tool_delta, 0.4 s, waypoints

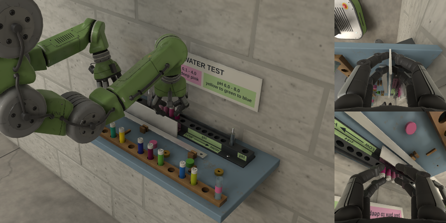R 12 675 1074, 0 93 36, -100 0 -1, 23, tips 19 -19 146, 18 20 146, -18 17 146, -18 -18 146. L -174 745 1232, 28 93 -25, 66 0 75, 0, tips 18 6 146, 18 -8 146, -18 -7 146, -18 6 146. Base. Camera 770, 0 54 84, 100 -1 0

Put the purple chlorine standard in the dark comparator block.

R620553463504501512501t500499500i500501500m500501500r500499500 L500500500500500500500t500482491i500526485m500527483r500472482 B500500500
